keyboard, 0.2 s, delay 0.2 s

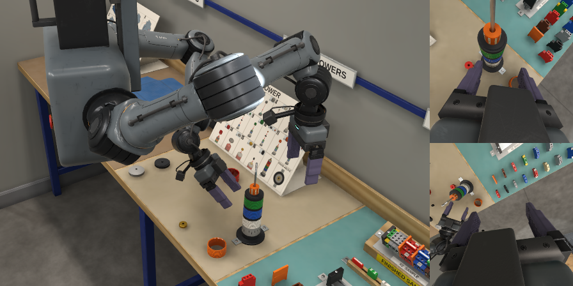R 221 732 1018, 0 100 0, 27 0 -96, 94. L 75 1001 1236, 64 73 -23, -34 0 -94, 72. Base. Camera 1160, 2 55 83, 100 -3 0

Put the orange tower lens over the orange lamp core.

L> a9 f32 s22
